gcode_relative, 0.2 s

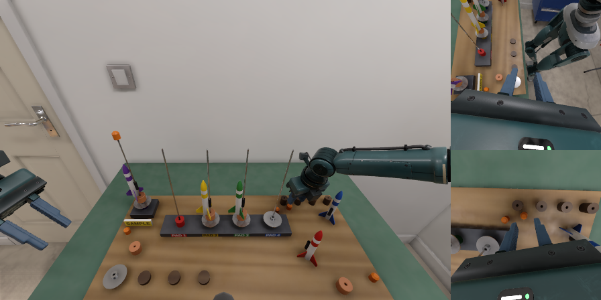R 532 -249 81, 23 6 -97, 25 -97 -1, 34. L 311 323 258, -18 -68 -71, -97 26 0, 34. Base. Head 0 35. Camera 117 -1 580, 82 -1 -57, -1 -100 0

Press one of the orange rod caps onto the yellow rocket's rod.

T1 G91 G1 X9.1 Y5.4 Z-7.6
